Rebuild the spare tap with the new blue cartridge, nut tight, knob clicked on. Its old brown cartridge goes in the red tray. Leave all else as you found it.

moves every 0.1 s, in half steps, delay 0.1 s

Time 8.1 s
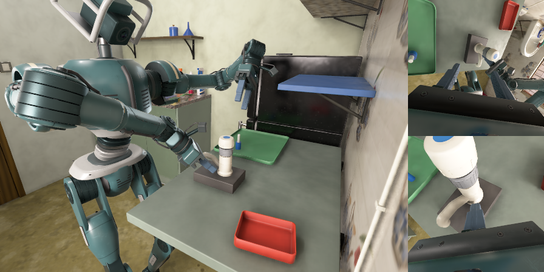C521 R506586408569571517524500403000e438515338 L528542437472585455457447427070e521529525

Re500502500 L464508428513516499500e543482425
Re500500500 L462506434515516496500e536472425
L465506441517514492500e530464426
L470504448518512488500e523458429
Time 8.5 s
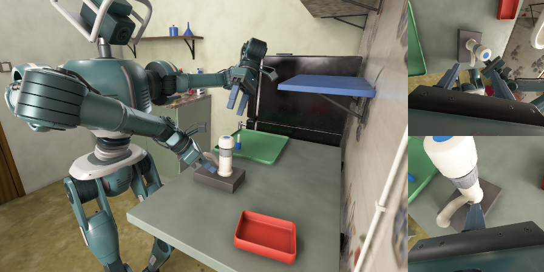C521 R506586408569571517524500403000e438515338 L521544423469590469448456427070e530524509

L472504455519510486500e515446438
L477504463518506483500e508444441
L483502472518504481500e503446449
L488502478518504481500e499448451
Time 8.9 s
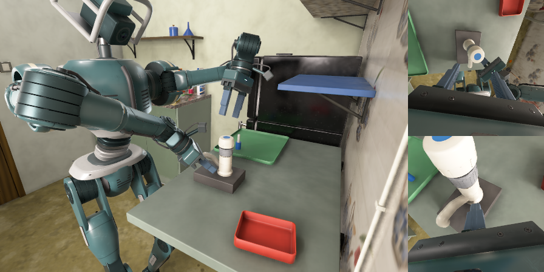C521 R506586408569571517524500403000e438515338 L516545415479596483439474425070e532513496

L492500483517502482500e495448458
L497500486514500483500e492452466
L499498490513498484500e490456472
L502498494510498485500e490462476
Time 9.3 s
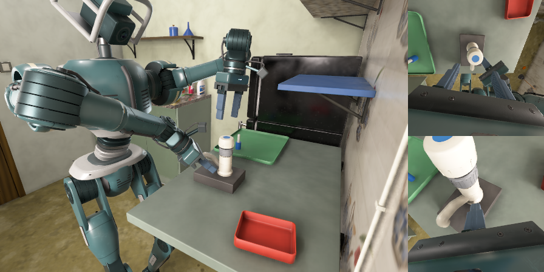C521 R506586408569571517524500403000e438515338 L515545411491599494437490423070e530502488

L502498497509500487500
L502500497507500490500e491476484
L504500498504498493500
L503498499503498495500
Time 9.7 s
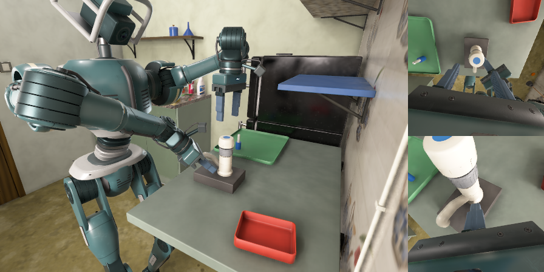C521 R506586408569571517524500403000e438515338 L516545411499600499437499423070e529497485

hold
hold
L500512500500514500500
L500526500500526500500
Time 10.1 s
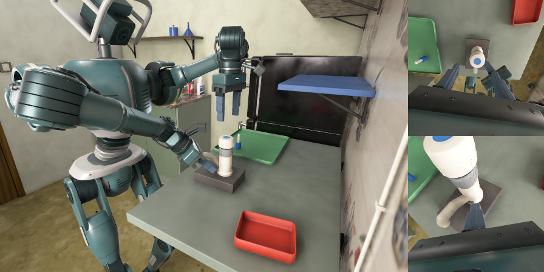C521 R506586408569571517524500403000e438515338 L516545411500600500434500424070e529497484

L500534500499532502500
L500534500499534502500
L500532500500534500500
L500528500500532500500e503510502
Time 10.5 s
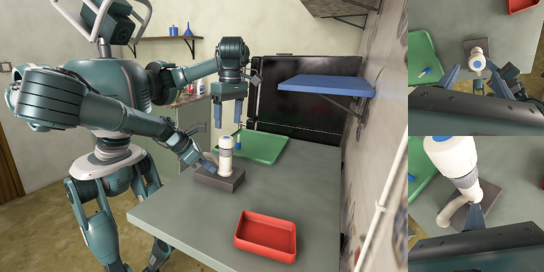C521 R506586408569571517524500403000e438515338 L516552411500600500418500443070e531502485

L500518500500534500500
L500506500498540499500
L500500500500556500500
L500500500500568500500
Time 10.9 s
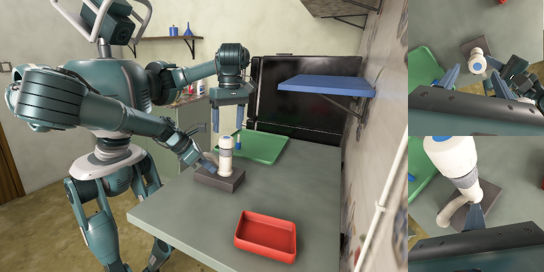C521 R506586408569571517524500403000e438515338 L516554411500600499404500470070e531503485

L500500500500564500500
L500500500500548500500e500500500
L500500500501526498500
hold
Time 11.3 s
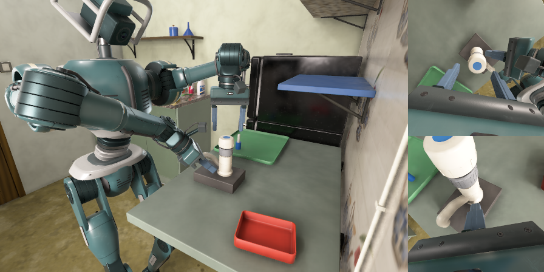C521 R506586408569571517524500403000e438515338 L516555411500600500400500505070e531504485

hold
hold
R499512502 L498516499
R499522504 L495532497
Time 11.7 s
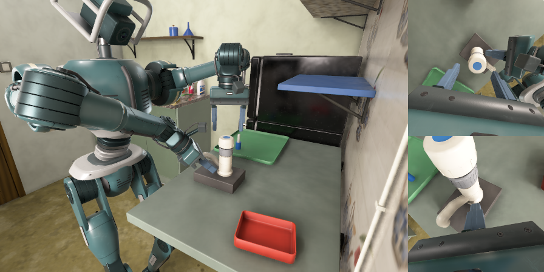C521 R506587408569571517524500403000e438516338 L515556411500600500400500506070e531505484

R501528503 L497546498
R499524502 L499548497
R497528501 L503542499
Re505506503 L503530499
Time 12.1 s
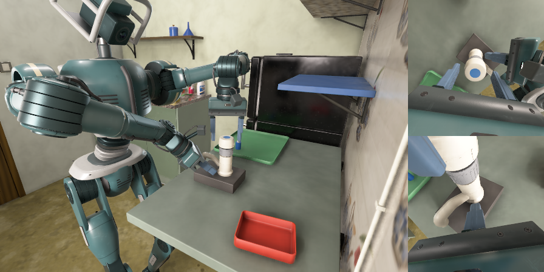C521 R506588409571569517524499403000e438519338 L515565411500600500400500506070e532509484

R497528498 L501514498
L501504498
hold
L503500499499500502460
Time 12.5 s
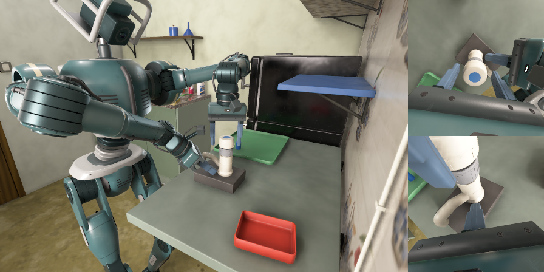C521 R506588409571568517524499403000e438518338 L514567410500600500400500506070e533509484

L503500499499500502460
L503502499500500500460
L503502499502500501460
L498502499502502501460
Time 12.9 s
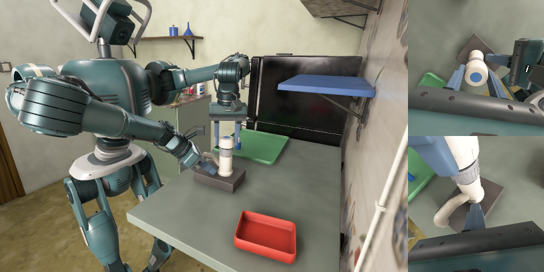C521 R506588409571568517524499403000e438518338 L515566410500600499400500505048e533510484

L498502499502502501490
L498502499502500501490
L498502499502500501490
hold
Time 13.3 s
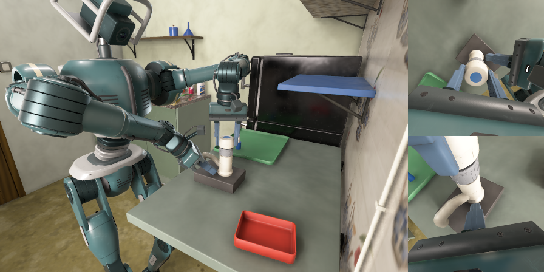C521 R506588409571568517524499403000e438518338 L515566410500600499400500505048e533510484

hold
hold
hold
R497530498 L498494499
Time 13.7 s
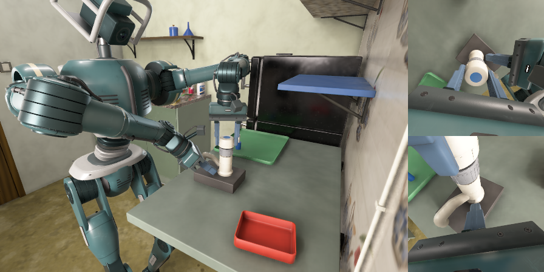C521 R506588409571568517524499403000e438518338 L515566410500600499400500505048e533510484

R497532498 L498486499
L498480499
L498472499
L498464499
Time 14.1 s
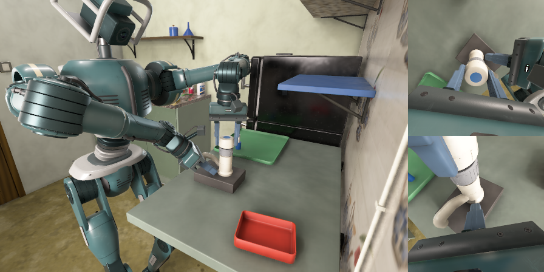C521 R507588408571568517524499403000e438518338 L515566411500600501400500505048e533510484

L499458497
L499460497
L503486499
L506494499
